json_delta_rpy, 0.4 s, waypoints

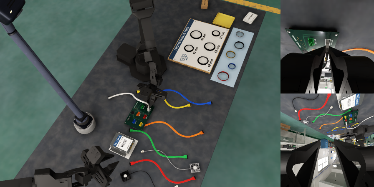R 309 -104 236, 23 79 -56, -96 27 -1, 29. L 222 242 37, 8 -50 -86, 99 15 0, 5. Camera 643 -285 1234, -35 40 -85, 82 57 -7

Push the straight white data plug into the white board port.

{"right": {"position": {"x": 0.4, "y": 0.8, "z": 0.3}, "rotation": {"roll": -0.1, "pitch": -0.1, "yaw": 0.1}}, "left": {"position": {"x": -0.1, "y": -0.1, "z": 0.1}, "rotation": {"roll": 0.2, "pitch": 0.2, "yaw": 0.0}, "grip": 0.00}}
